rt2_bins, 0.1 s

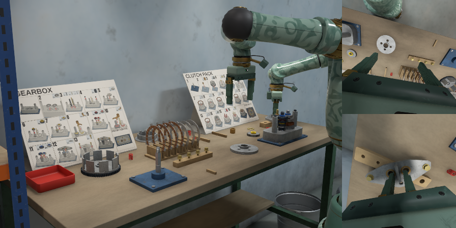R 559 -256 51, -1 0 -100, -61 79 1, 24. L 379 274 218, 1 0 -100, 0 100 0, 110. Base. Camera -457 1378 466, 72 -66 -22, -67 -74 0

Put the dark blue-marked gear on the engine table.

0 127 129 141 128 128 130 200 128 128 128 128 128 128 0 128 128 128
